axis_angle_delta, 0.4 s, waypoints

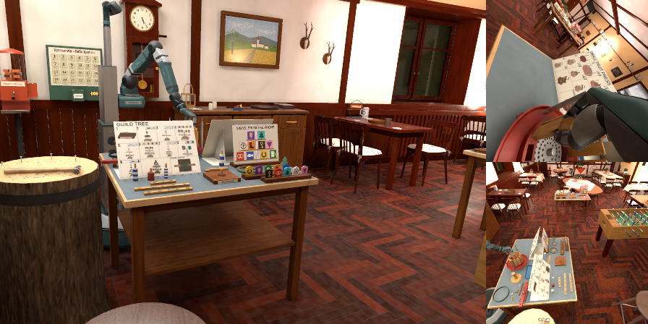R 342 -486 931, -10 -21 -97, 70 -71 8, 11, tips 15 29 124, 15 65 125, 7 45 62. Base. Camera -480 -2679 1311, 48 84 -25, 88 -48 5

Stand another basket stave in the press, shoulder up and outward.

rotation: 0.82 0.58 -0.03 0.2; gripper: 1.6; thumb: 0.0 -0.3 0.0; index: 0.0 0.3 0.0; middle: 0.0 0.0 0.0
base: 0.0 0.0 0.0
